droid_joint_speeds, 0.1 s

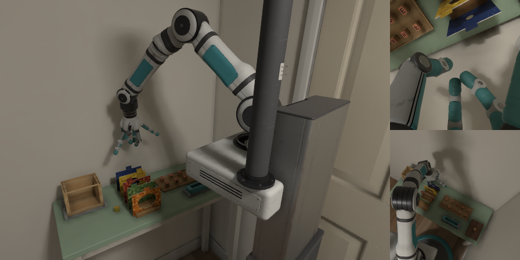R joints -16 40 96 -18 39 30, 650 121 261, 17 -15 -97, 98 2 17, 16, tips 0 -19 147, 113 -36 129, 9 12 146, -9 12 146, -113 -36 129. Torso joints 853. Camera -306 628 711, 68 -65 -34, -68 -73 2

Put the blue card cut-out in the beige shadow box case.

[0.03, 0.24, -0.22, 0.51, -0.08, -0.01, 0.95, 0.000, -0.045, 0.048, 0.020, -0.010, -0.010, 0.056, 0.065, 0.048, -0.056, 0.065, 0.048, -0.020, -0.010, -0.010, 0.000]
